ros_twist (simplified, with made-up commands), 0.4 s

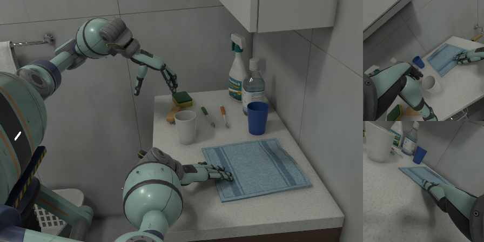R 499 106 840, 9 15 -98, 91 38 15, 30, tips 56 104 74, 27 145 95, 4 152 104, -18 144 97. L 401 344 1062, -1 0 -100, -100 0 1, 96, tips 15 12 123, 21 -106 124, 4 -106 125, -13 -107 122. Camera 463 -610 1479, 1 87 -49, 100 -5 -7

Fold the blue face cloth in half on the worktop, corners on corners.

right_twist: {linear: {x: -0.089, y: -0.045, z: -0.006}, angular: {x: 0.00, y: 0.00, z: 0.00}}
right_gripper: {position: 0.030}
right_thumb: {thumb_x: 0.000, thumb_y: 0.000, thumb_z: 0.000}
right_index: {index_x: 0.000, index_y: 0.000, index_z: 0.000}
right_middle: {middle_x: -0.002, middle_y: 0.006, middle_z: -0.010}
right_ring: {ring_x: 0.000, ring_y: 0.000, ring_z: 0.000}
left_twist: {linear: {x: 0.000, y: 0.000, z: 0.000}, angular: {x: 0.00, y: 0.00, z: 0.00}}
left_gripper: {position: 0.096}
left_thumb: {thumb_x: 0.000, thumb_y: 0.000, thumb_z: 0.000}
left_index: {index_x: 0.000, index_y: 0.000, index_z: 0.000}
left_middle: {middle_x: 0.000, middle_y: 0.000, middle_z: 0.000}
left_ring: {ring_x: 0.000, ring_y: 0.000, ring_z: 0.000}
